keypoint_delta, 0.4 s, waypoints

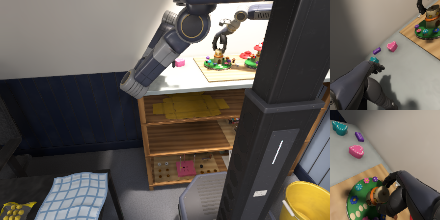R 319 334 1147, 0 100 -1, -47 1 88, 52, tips 15 13 124, 24 80 125, 6 80 126, -10 40 62, -22 40 56. L 25 328 948, 0 100 0, 11 0 -99, 96, tips 15 12 123, 21 -106 124, 4 -106 125, -13 -107 122, -28 -104 102. Base. Camera 1303, -2 55 83, 100 3 0

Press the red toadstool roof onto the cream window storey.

R500498500t500500500i500500500m500500500r500500504l501499503 L500500500500500500500500500
